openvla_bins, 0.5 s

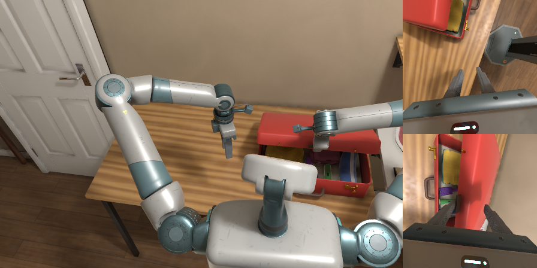R 445 12 1307, 22 18 96, 12 -98 15, 89. L 97 61 1277, 12 69 71, 20 69 -70, 40. Base. Camera 2050, -11 -69 -72

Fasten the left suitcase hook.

130 177 152 140 129 125 176 128 128 128 128 128 128 80 128 128 128
